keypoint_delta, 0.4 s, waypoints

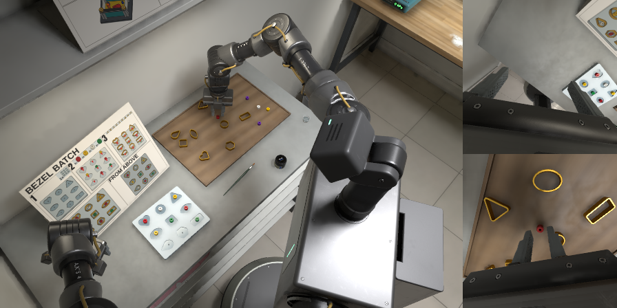R -1 1225 932, 0 100 -1, 100 0 -3, 27. L -321 1077 263, 0 100 0, 27 0 96, 110. Base. Camera 1267, 4 86 52, 100 -4 0

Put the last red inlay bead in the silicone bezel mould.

R501513499500500500500500500 L501500500 B500500500
